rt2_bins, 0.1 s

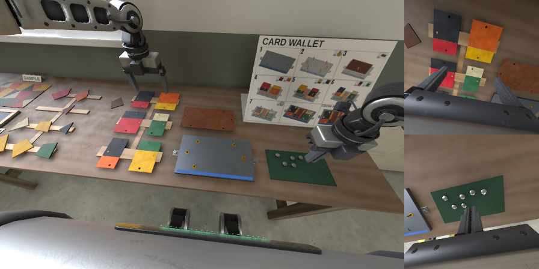R 324 -303 65, 0 0 -100, -1 -100 0, 3. L 532 240 124, 0 0 -100, -1 -100 0, 106. Base. Head 5 54. Camera 113 7 433, 59 6 -81, 10 -100 0

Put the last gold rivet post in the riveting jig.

0 125 146 128 128 128 128 254 128 128 128 128 128 128 9 128 128 128 128 128
